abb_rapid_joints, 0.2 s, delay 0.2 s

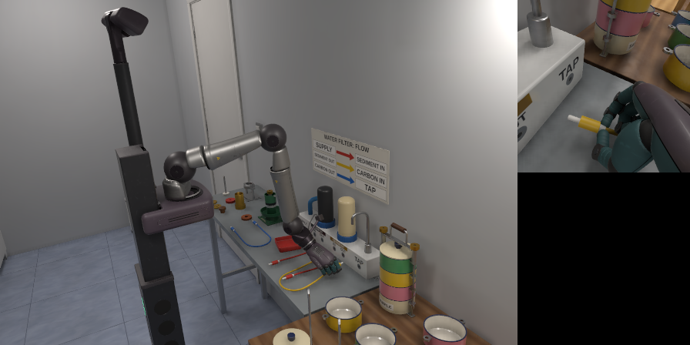R joints 25 77 1 95 35 -37 30, 528 -267 839, 41 4 -91, 11 -99 0, 0, tips 18 37 106, 19 54 108, 7 44 69, -10 40 61, -21 40 55. Torso joints 873. Base. Camera -213 -1380 1701, 37 87 -32, 91 -41 -9
MoveAbsJ [25.4,76.7,0.6,95.1,35.2,-36.9,29.8], vmax, fine, tool0;
g_MoveTo 0.0;
Set_thumb [17.9,36.6,105.6];
Set_index [19.3,53.8,107.5];
Set_middle [6.6,43.6,68.8];
Set_ring [-9.8,39.8,61.2];
Set_little [-20.7,39.9,54.9];
Set_torso [872.5];
Set_base [0.0,0.0,0.0];

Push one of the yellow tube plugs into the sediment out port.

MoveAbsJ [15.9,73.1,0.0,96.2,54.8,-35.8,22.4], vmax, fine, tool0;
g_MoveTo 0.4;
Set_thumb [19.9,53.6,95.8];
Set_index [22.3,37.9,96.9];
Set_middle [6.6,43.7,63.9];
Set_ring [-9.7,40.8,57.5];
Set_little [-21.1,40.9,51.8];
Set_base [-0.2,0.1,0.0];
